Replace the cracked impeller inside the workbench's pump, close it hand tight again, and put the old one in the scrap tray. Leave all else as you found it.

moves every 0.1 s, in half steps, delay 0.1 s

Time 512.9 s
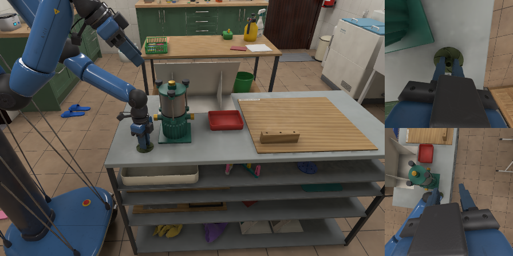C536 R462562414554582517530500405048e380574388 L447670445500600500464500407021e381572468

R474528457500510504500 L482446487
R461540439500514504500 L469426482
R454546427499518506500 L464416482
R453550425499518506500 L471412502499496495500
R455552426499518506500 L482410527499490490500
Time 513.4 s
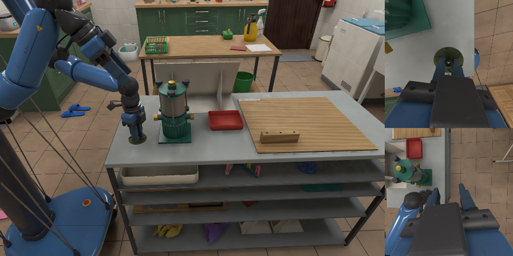C536 R453572400552585511519501402048e370579382 L441653441501600500465500406021e369578470

R457552427499518506500 L493414549498486487500
R456550428499520506500 L500416560498484487500
R454550427499520506500 L502418565498484487500
R453550425498518508500 L503416566499484486500
R455550426498518508500 L502416568497484485500
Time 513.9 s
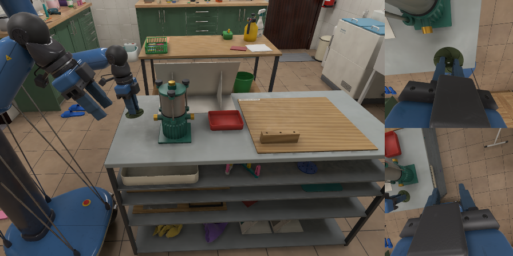C536 R441586379548588501501501400048e352584375 L440629456514599498478501403021e356583477

R458546432499516506500 L501416567497484485500
R468536447500512504500 L502416565499484486500
R479524465498510503500 L502416568499484486500
R489512482499506502500 L505418567498484487500
L505422563498486487500
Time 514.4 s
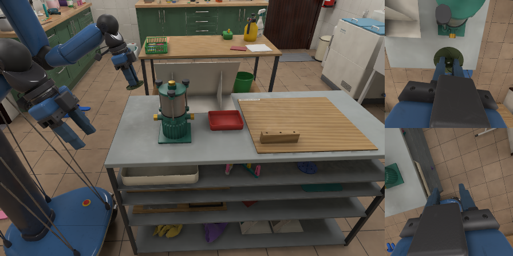C536 R432596365544590495489500401048e339585374 L440606474528596499493501400021e351584481

R500500500 L503436550500488488500
L501456535500492493500
L500478516499496497500
L500492504
hold
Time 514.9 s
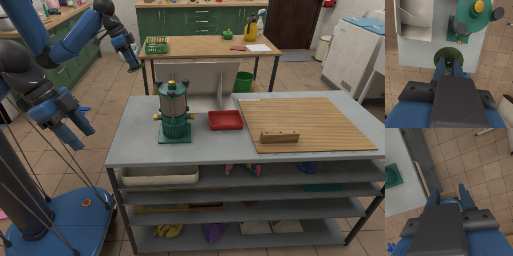C536 R432597365543590495489500401048e338585374 L440594484534594500500500400021e354583483

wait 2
B500499500
B500495499
B499488497
B499482496
B499476495
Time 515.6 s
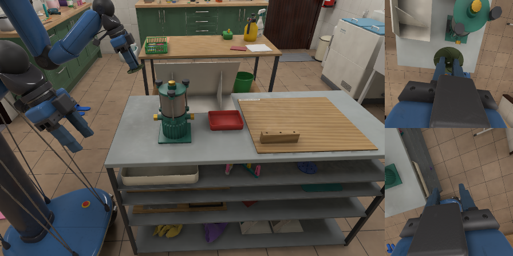C536 R432596361543590495488500401048e338585372 L440594481534594499500499400021e354583480

B499471493
L500498496 B498465492
B498461492
B498457491
B497453489
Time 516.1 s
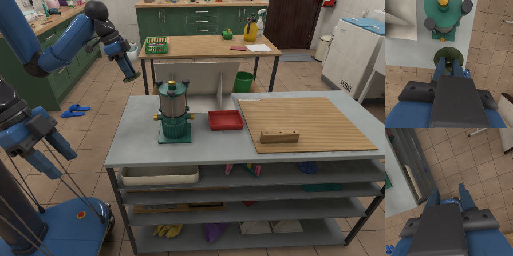C536 R429597339543590494485500401048e336585354 L441594458534594499497500400021e354583462

B497450489
B497447488
B497445488
B497443487
B497443487
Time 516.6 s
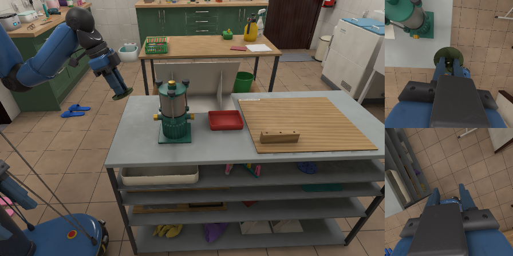C536 R423597305543590492481500402048e331585325 L440594423534594497493500400021e354583432

B497443487
B497443488
B497444488
B497446488
B497449488
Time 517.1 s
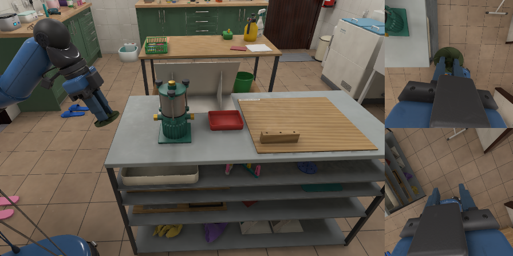C536 R415597268543590490476500403048e324585293 L438594386534594496488500401021e352583399

B497452489
B497456491
B498460491
B499465492
B499470493
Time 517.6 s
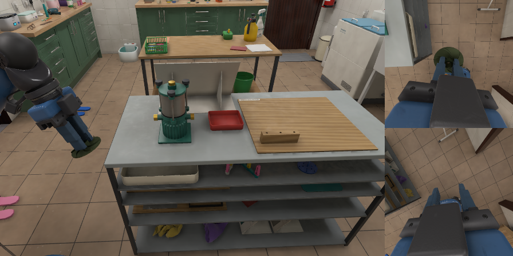C536 R407597240542590488472500404048e317585267 L435594356534594494484500401021e350583371

B498475495
B499480496
B500487497
B500493498
hold
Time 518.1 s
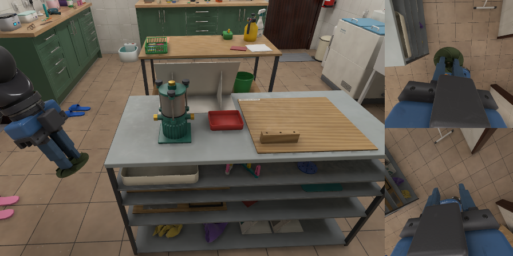C536 R403597227542590488471501404048e313585255 L433594342534594494482500402021e348583358

B502500500
B504501501
B506501501
B508501501
B511501501
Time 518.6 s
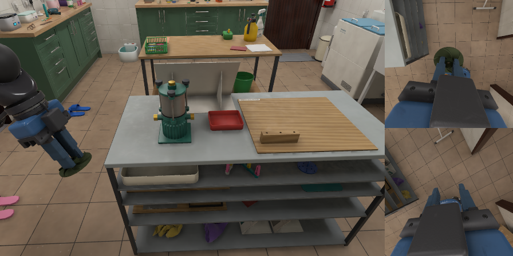C536 R405596228542590487471500404048e315585254 L435594343534594493482500402021e349583358

B513502502
B515502502
B517502502
B519503503
B521503503
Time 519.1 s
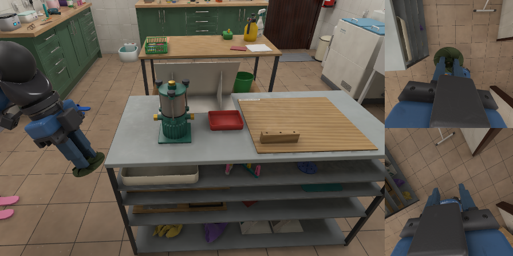C536 R414597228542590488472500404048e323585254 L443594344534594494483500401021e357583357

B523503503
B525503503
B527504504
B528504504
B529504504
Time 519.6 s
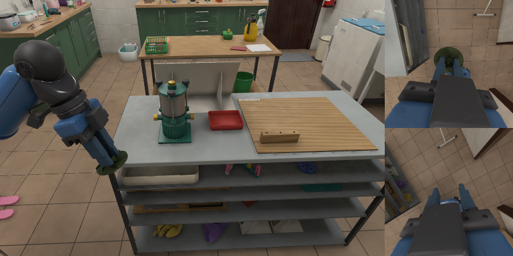C536 R429597229542590488473500404048e337585253 L456594345534594494484500401021e369583358

B531504504
B533504505
B534504505
B535505505
B536505505
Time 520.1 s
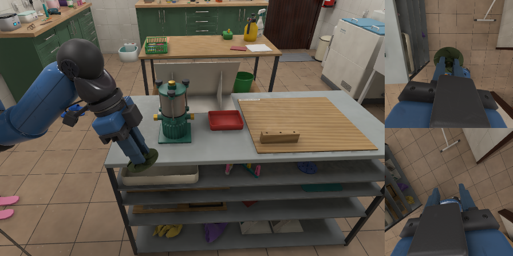C536 R449597230542590489475500403048e355585253 L474594347534594495486500401021e386583358

B537505505
B538505505
B539505505
B540505505
B540506506
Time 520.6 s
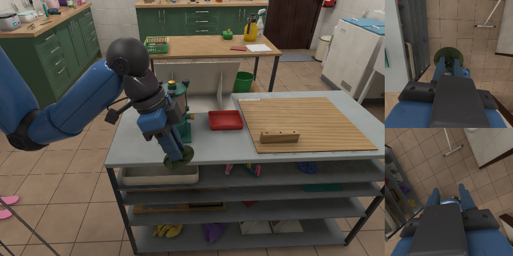C536 R472596232543590490477500403048e377585254 L494594350534594496488500401021e406583359

B541506506
B541505505
B541505505
B541506506
B541506506
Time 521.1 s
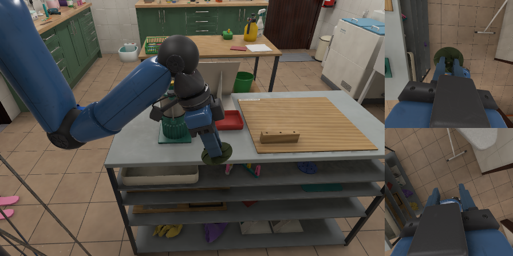C536 R496597235543590491479500402048e401585254 L517594353534594496490500400021e428583360

B541505506
B540505506
B540506505
B540506505
B539505505
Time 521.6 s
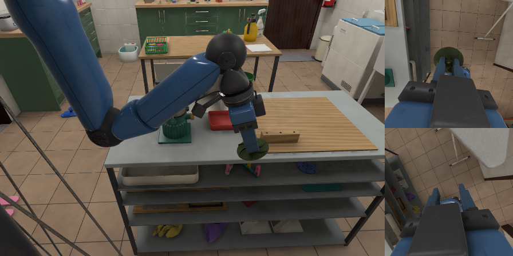C536 R521597238543590492481500402048e426585256 L538594357534594497492500400021e450583362

B538505505
B537505505
B536505505
B535505505
B534504505
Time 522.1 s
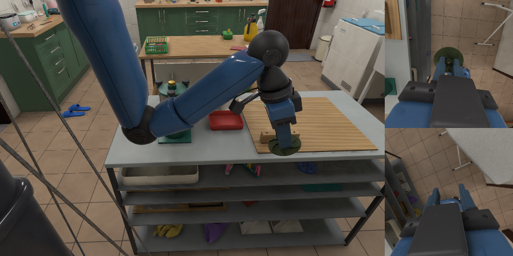C536 R543597242543590493483500402048e448585257 L558594360534594498494500400021e470583364

B533504505
B531504504
B530504504
B528504504
B526504504
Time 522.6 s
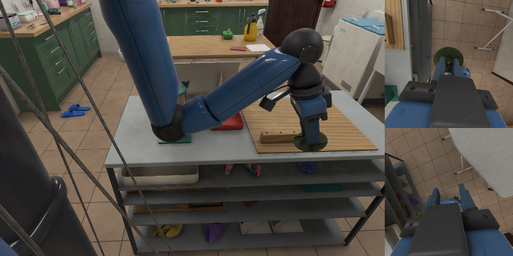C536 R562597245543590493484500401048e467585259 L575594364534594498496500400021e487583366

B524503503
B523503503
B521503503
B519503503
B517502502
